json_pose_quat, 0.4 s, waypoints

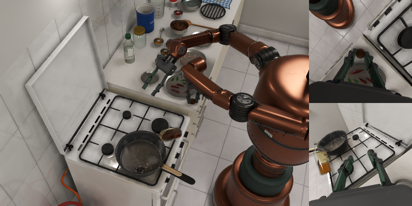R 566 -475 114, 77 32 -56, 38 -92 0, 56. L 346 -380 25, 0 0 -100, 96 -28 0, 31. Camera 1040 672 1529, -25 -58 -78, -92 40 0
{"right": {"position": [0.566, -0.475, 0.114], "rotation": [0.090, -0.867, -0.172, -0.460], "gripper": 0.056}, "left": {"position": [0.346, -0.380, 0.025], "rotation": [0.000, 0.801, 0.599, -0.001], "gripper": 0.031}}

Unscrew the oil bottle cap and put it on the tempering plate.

{"left": {"position": [0.346, -0.380, 0.023], "rotation": [0.000, 0.801, 0.599, 0.000], "gripper": 0.022}}
